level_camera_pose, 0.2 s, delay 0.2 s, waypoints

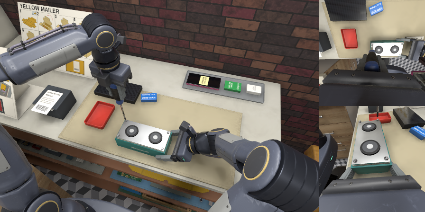R -13 716 373, -77 58 26, 32 0 95, 90. L -156 512 454, 0 100 0, 90 1 -43, 29. Base. Camera 1542, -3 79 61, 100 4 0
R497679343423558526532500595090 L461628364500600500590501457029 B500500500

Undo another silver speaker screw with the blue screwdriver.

R496679343422557526532500595080 L461630364500600500570500428000
